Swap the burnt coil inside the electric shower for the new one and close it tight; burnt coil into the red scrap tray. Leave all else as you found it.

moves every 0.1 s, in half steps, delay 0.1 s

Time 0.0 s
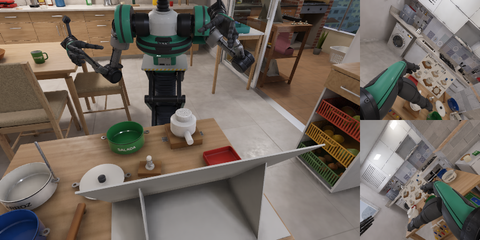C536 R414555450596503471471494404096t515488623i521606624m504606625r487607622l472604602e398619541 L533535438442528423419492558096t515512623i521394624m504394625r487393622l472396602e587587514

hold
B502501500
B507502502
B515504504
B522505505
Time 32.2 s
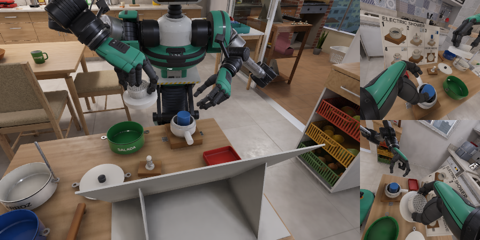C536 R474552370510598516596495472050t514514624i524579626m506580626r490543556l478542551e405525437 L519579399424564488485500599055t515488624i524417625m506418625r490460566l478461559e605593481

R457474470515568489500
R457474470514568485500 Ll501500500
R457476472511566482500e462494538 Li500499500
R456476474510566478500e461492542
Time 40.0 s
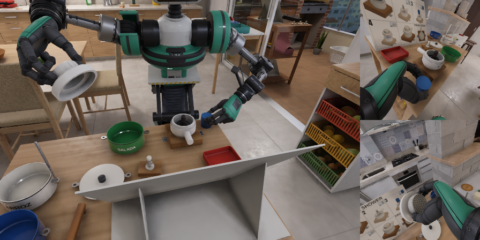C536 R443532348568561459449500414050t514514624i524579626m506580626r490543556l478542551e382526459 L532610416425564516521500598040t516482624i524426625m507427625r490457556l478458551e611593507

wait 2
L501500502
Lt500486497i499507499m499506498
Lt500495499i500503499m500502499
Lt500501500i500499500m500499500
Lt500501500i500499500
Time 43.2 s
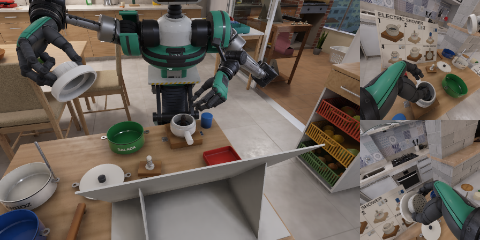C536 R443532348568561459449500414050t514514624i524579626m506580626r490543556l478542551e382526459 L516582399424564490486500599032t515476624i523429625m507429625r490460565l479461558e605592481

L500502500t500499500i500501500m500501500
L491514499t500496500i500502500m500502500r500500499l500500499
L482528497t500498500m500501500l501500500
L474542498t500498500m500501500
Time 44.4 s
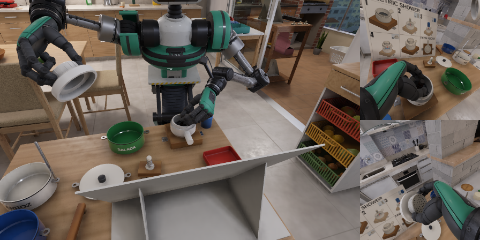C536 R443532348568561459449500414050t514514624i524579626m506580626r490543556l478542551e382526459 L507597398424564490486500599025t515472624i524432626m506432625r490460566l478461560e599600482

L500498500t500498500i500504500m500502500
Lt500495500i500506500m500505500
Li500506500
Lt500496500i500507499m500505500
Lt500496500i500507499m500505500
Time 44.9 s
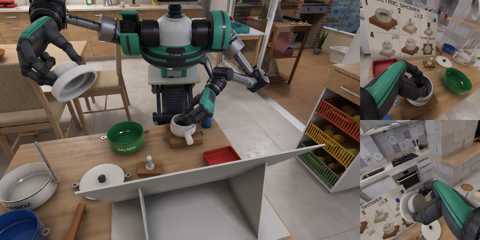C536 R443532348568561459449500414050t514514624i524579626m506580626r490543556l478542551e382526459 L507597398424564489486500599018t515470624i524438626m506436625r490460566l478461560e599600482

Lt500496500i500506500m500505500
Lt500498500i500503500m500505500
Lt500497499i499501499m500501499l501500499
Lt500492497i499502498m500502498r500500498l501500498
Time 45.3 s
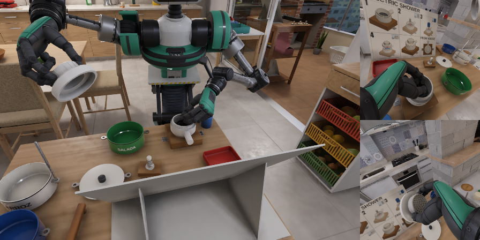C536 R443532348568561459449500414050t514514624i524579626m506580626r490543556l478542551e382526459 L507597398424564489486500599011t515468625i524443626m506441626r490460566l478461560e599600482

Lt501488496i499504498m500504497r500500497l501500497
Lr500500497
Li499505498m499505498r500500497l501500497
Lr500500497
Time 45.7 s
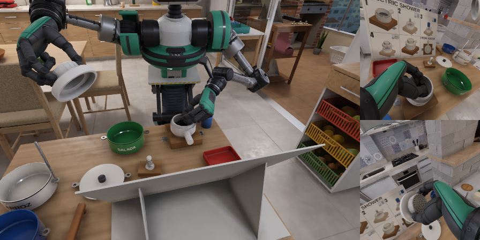C536 R443532348568561459449500414050t514514624i524579626m506580626r490543556l478542551e382526459 L507597398424564489486500599009t515465624i524443625m507440625r490460563l479461557e599600482

Lr500500497l500500498
Li499505499r500500497l500500498
L500498500
L500486500r500499497l500499498
L500470500
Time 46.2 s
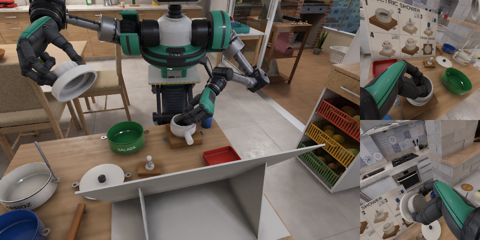C536 R443532348568561459449500414050t514514624i524579626m506580626r490543556l478542551e382526459 L507597398424564489486500599009t515465624i524443625m506440625r490460560l479461554e599600482

L500452500
L502442499499500498500r499499499l500499499
L510434492497498497500
L519432481492496494500
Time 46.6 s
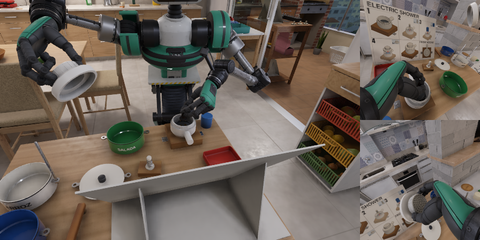C536 R443532348568561459449500414050t514514624i524579626m506580626r490543556l478542551e382526459 L507588398424564489486500599008t515465624i524443625m506440625r490459557l479460552e598598477

L540446460484492488500i499505498r500499499l500499499
L559466441475488483500
L571486433470486480500
L573502432470484480500
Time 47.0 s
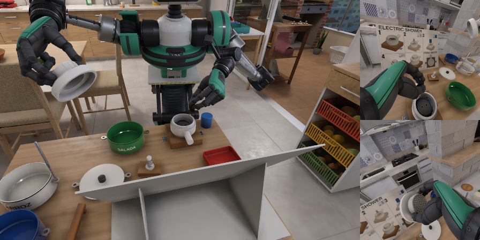C536 R443532348568561459449500414050t514514624i524579626m506580626r490543556l478542551e382526459 L515577390431568478481513597008t515465624i524444625m506440625r490458556l478458551e600593473

L568526436470484480500
L561548440468484479500e510512530
L549568450469484481500
L540580462472486484500
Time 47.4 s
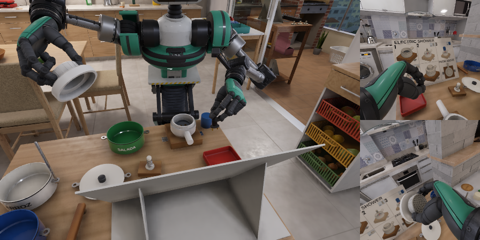C536 R443532348568561459449500414050t514514624i524579626m506580626r490543556l478542551e382526459 L530582375445571455474537589008t515465624i524444625m506440625r490458556l478458551e603593477

L527582474479490488500
L516576484487492492500
L506562494492496496500
L502548499
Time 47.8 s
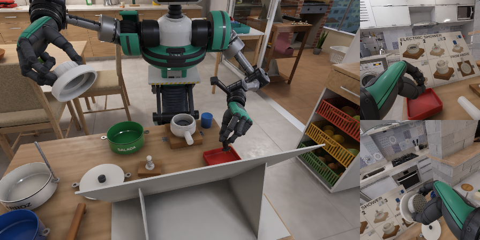C536 R444532348568561459449500414050t514514624i524579626m506580626r490543556l478542551e382526459 L537598368456567441472553580008t515465624i524444625m506440625r490458556l478458551e599601485

L501526502
hold
L500500500
hold
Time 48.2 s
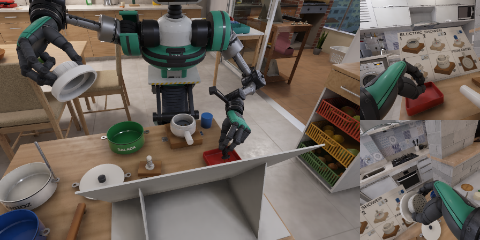C536 R443532348568561459449500414050t514514624i524579626m506580626r490543556l478542551e382526459 L538605368457567440472554580008t515465624i524444625m506440625r490458556l478458551e597604487

hold
L500500500
L500504500
L500506500t500491498m500505498r500499499
L500508500
L500508500
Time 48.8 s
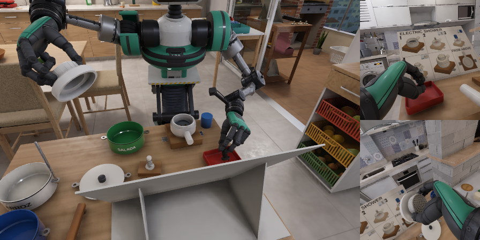C536 R443532348568561459449500414050t514514624i524579626m506580626r490543556l478542551e382526459 L538606367457567440472554580008t515465624i524444625m506440625r490458556l478458551e597604487

Ri500489498m499487496 L500510500
L500510500
L500508500
L500508500
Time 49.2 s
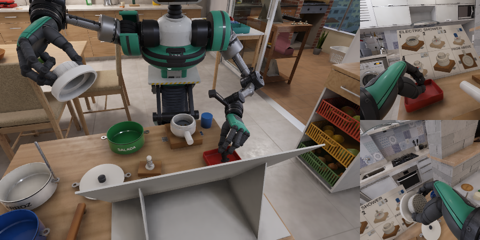C536 R443532348568561459449500414050t514514624i525579625m506580625r490543556l478542551e382526459 L538608367457567440472554580008t515465624i524444625m506440625r490457556l478458551e596605488

L500508500
Rt502527495i498488498m500487497 L501510502
L501510502
L500500500
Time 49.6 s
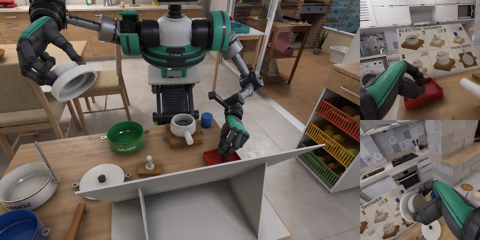C536 R443532348568561459449500414050t514514624i524579625m506580625r490543556l478542551e382526459 L538610367457567440472554579009t515466624i524444625m506440625r490457556l478458551e595606488

L500496500
hold
hold
hold
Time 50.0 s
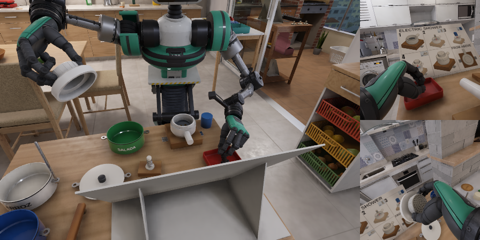C536 R443532348568561459449500414050t514514624i524579625m506580625r490543556l478542551e382526459 L538610367457567440472554580009t514466624i524444625m506440625r490457556l478458551e595606488

hold
Lt501491497
Lt501496498i499502499m500502499
Lt500501500i500499500m500499500
hold
Lt500501500i500498500m500498500
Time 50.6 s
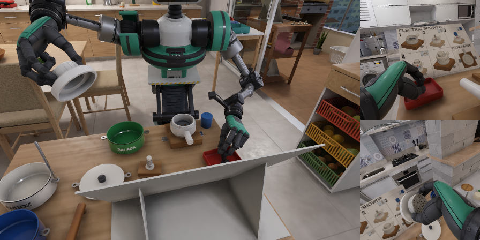C536 R443532348568561459449500414050t514514624i524579625m506580625r490543556l478542551e382526459 L538610367457567440472554580011t514467624i523443625m506439625r490457556l478458551e595606488

Lt500502500i500498500m500498500
Lt500503500i500496500m500496500
Lt500506500i500491500m500493500r500502503l500500502
Lt501505500m500495500r500502506l501502505
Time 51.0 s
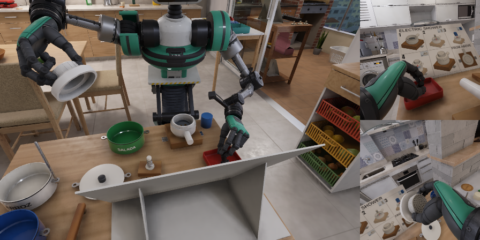C536 R443532348568561459449500414050t514514624i524579625m506580625r490543556l478542551e382526459 L538610367457567440472554580017t514470624i524440625m506436625r490457556l478458551e595606488

Lr500501504l500501503
Lr500501507l501502505
hold
Ll501501504
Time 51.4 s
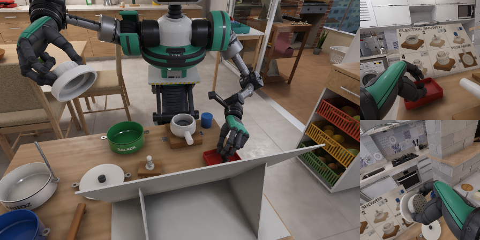C536 R443532348568561459449500414050t514514624i524579625m506580625r490543556l478542551e382526459 L538610367457567440472554580026t515474624i523433625m506432625r490460563l479460556e595606488

L501488504i500499500l500500502
L504468507r500500501
L505446509499500498500
L506430511501502497500t500501500i500499500m500499500
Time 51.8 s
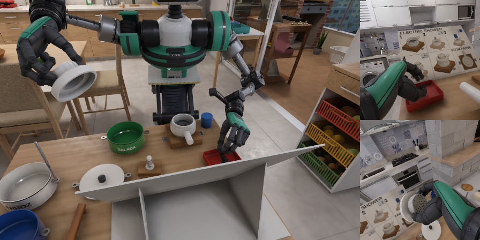C536 R443532348568561459449500414050t514514624i524579625m506580625r490543556l478542551e382526459 L538605368457567440472554580027t515474624i524432625m506432625r490460566l479461559e597605488

L496416506506510494500t500502500
L480408498511520488500
L460410488515528482500t500503500i500497500m500497500
L440420477518534477500t500501500i500499500m500499500
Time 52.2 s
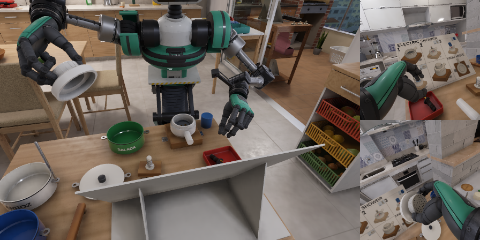C536 R444532348568561459449500414050t514514624i524579625m506580625r490543556l478542551e382526459 L536588369456573447483551584030t515476624i524431625m506431625r490460566l479461559e603595481

L421438471517538474500t500503500i500496500m500496500
L406458470513540470500t500501500i500499500m500499500
L399478468513538470500t500503500i500497500m500497500
L395492467512536471500t500501500i500499500m500499500
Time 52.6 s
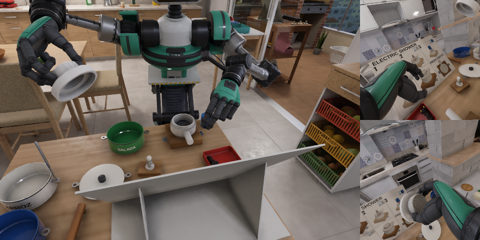C536 R444532348568561459449500414050t514514624i524579625m506580625r490543556l478542551e382526459 L519577364461586469517540590035t515478624i524428625m506428625r490460566l479461559e598582460

L395506467510536472500t500503500i500497500m500497500
L395518467507536470500e407454434
L400534470505536471500
L407548471503536470500
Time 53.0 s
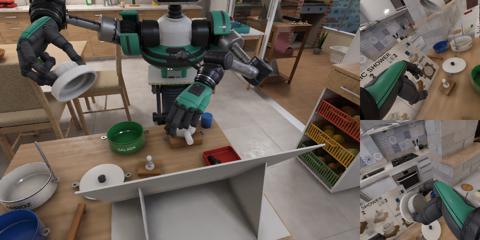C536 R443532348568561459449500414050t514514624i524579625m506580625r490543556l478542551e382526459 L497579357475595484548526584040t515481624i524425625m506425625r490460566l479461559e579572443

L419552476500532475500
L435548481500526479500
L458534488499516485500
hold
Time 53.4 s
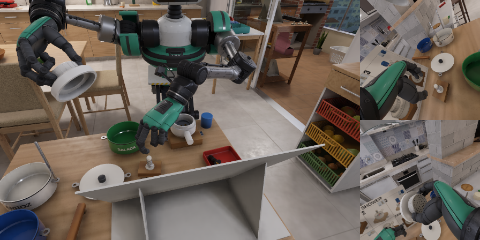C536 R443532347568561459449500414050t514514624i524579625m506580625r490543556l478542551e382526459 L482589352489599490568514572041t515481624i524425625m506425625r490460566l479461559e560566436

hold
hold
L501504502t500499500i500499500
L496516506t501498500
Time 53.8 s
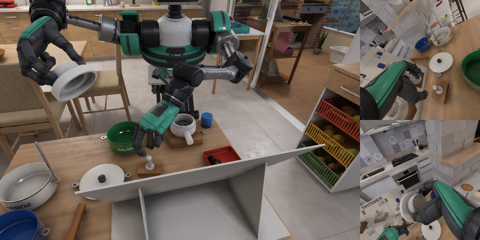C536 R444532348568561459449500414050t514514624i524579625m506580625r490543556l478542551e382526459 L482590352491599490569514571041t515481624i524425625m506425625r490460566l479461559e557566436

L493528511t501494499i500502500m500502500r500500499l500500499
L492540515t500498500i500501500r500499500l500500501
L492546515t500497500i500504500m500504500
L495542510i500504500m500504500r500500501l500500501
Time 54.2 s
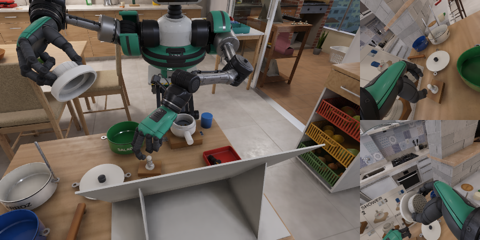C536 R443532348568561459449500414050t514514624i524579625m506580625r490543556l478542551e382526459 L480597354491599490569514571036t515477624i524426625m506427625r490460566l478461559e558569436

L497534505m500504500
L501528504t500501500i500499500m500499500
L501520502t500496499i500501500m500501499r500500499l501500499
Lt500499500m500501500l501500500
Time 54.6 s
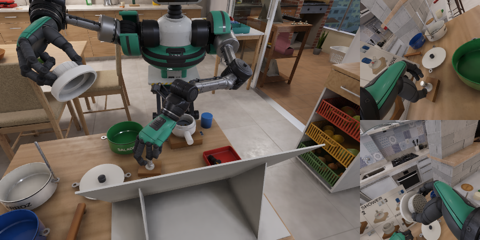C536 R443532348568561459449500414050t514514624i524579625m506580625r490543556l478542551e382526459 L480604355491599490569514571032t515476624i524429625m506429625r490460567l478461560e558573438

Lt500499500i500501500m500501500
Lt500496500i500502500m500503500r500500498l500500499
Lt500497501i500503501m500503501r500500501l500501500
L500500500m500504501r500500501
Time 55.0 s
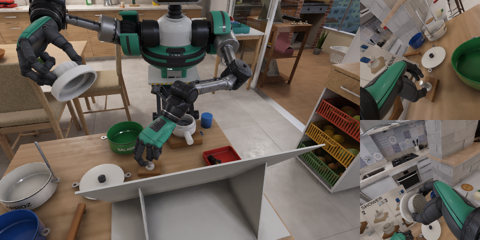C536 R443532348568561459449500414050t514514624i524579625m506580625r490543556l478542551e382526459 L480605355491599490569514571027t515473624i524431625m506432625r490460565l479461559e558574438

Lt500497500i500504500m500504500l500500501
Lt500495500i500506500m500505500
Li500506500m500505500
Lt500496500i500506500m500505500
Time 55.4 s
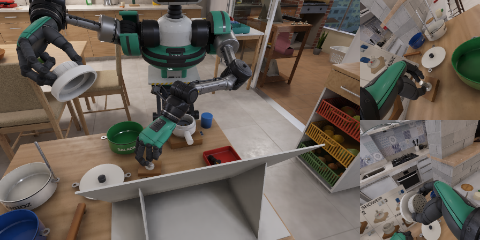C536 R443532348568561459449500414050t514514624i524579625m506580625r490543556l478542551e382526459 L480605355491599490569514571017t515469624i524436626m506437625r490460566l479461560e558574438

Lt500495500i500506500m500505500
Li500506500m500505500
Lt500499500m500505500
Lt500500499i500501499
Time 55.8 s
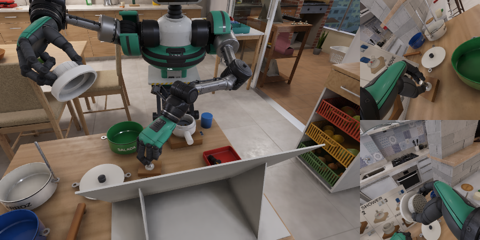C536 R443532348568561459449500414050t514514624i524579625m506580625r490543556l478542551e382526459 L480605355491599490569514571009t515466625i524442626m506443626r490460566l479461560e558574438

Lt500493498i499504498m500501499r500500499l500500499
Lt501488496i499505498m500502498r500500497l500500497
Lt501485495i499507498m500503497l501500497
Lt501487496m500505497r500500497
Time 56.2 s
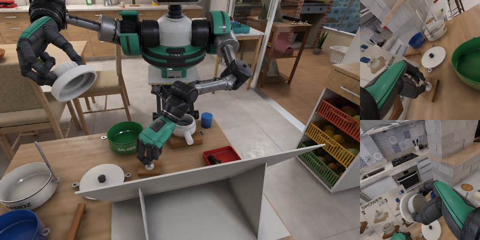C536 R443532348568561459449500414050t514514624i524579625m506580625r490543556l478542551e382526459 L480605355491599490569514571007t515465624i524442626m506444625r490460564l479461558e558574438

Lr500500497l501499497
Lt502489497i498508497
Lr500500497l500500498
Lr500500497l500500498
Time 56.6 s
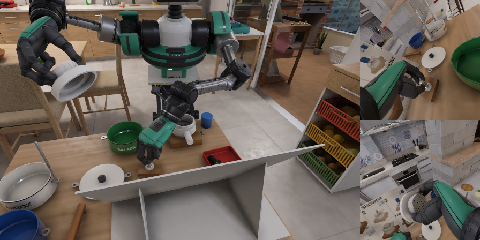C536 R443532348568561459449500414050t514514624i524579625m506580625r490543556l478542551e382526459 L480605355491599490569514571006t515464624i525443626m506444625r490460561l479460555e558574438

hold
L501490502r500499497l500499498
L500478500
L501460502e504478494
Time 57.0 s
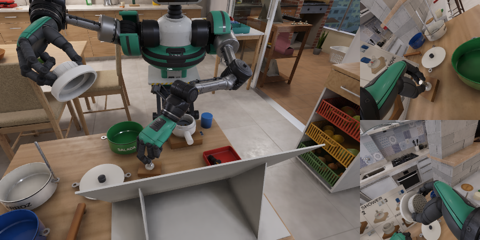C536 R443532347568561459449500414050t514514624i524579625m506580625r490543556l478542551e382526459 L480604355491599490569514571006t515464624i525443626m506444625r491459558l479460553e558574438

L502442506t503488496r499499499l500499499e508470493
L509426514500498500500
L515416527500494500500
L527418544500492500500m500504499r500499499
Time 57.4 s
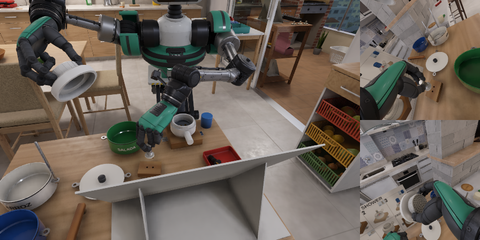C536 R443532347568561459449500414050t514514624i524579625m506580625r490543556l478542551e382526459 L481591357491599490568514572006t515464624i525443626m506444625r490458557l478458552e560569437

L539430561500490500500
L550452576500490500500
L555472585502490499500
L558488588502490499500
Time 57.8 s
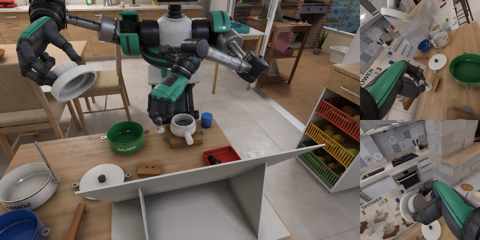C536 R443532348568561460449500414050t514514624i524579625m506580625r490543556l478542551e382526459 L489578371491599488563515576006t515464624i525443626m506444625r490458556l478458551e572567439

L557498591502490499500e578510538
L556506589502492499500
L553510586504492499500
L543518568504494499500
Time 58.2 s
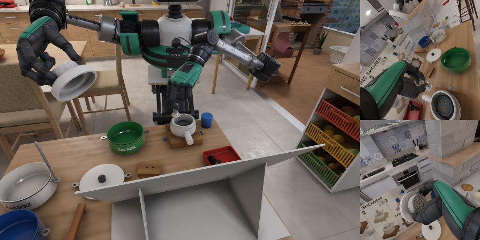C536 R443532348568561460449500414050t514514624i524579625m506580625r490543556l478542551e382526459 L501578390492599487557515580006t515464624i525443626m506444625r490458556l478458551e588569447

L524528541502496499500
L509526516
L501514504
L500504500
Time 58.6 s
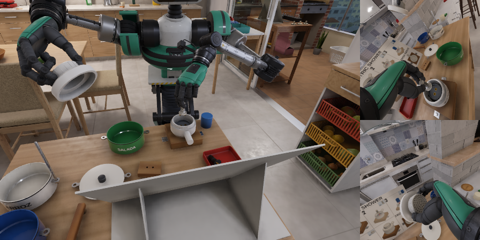C536 R443532348568561459449500414050t514514624i524579625m506580625r490543556l478542551e382526459 L506583398492599487555515582006t515464624i525443626m506444625r490458556l478458551e596572453

hold
hold
L503512501500498500500
Rt503528494i498487498 L503524501500494500500
L503532501500494500500
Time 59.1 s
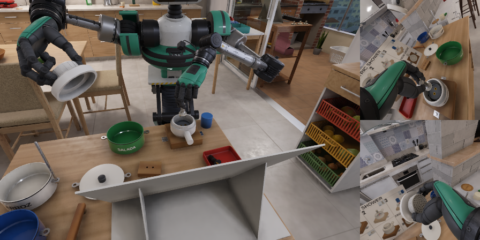C536 R443532348568561459449500414050t514514624i524579625m506580625r490543556l478542551e382526459 L506584398492599488555514582006t515464624i525443626m506444625r490458556l478458551e596573454

L503534501500494500500
L501530502
L501520502
L501510502
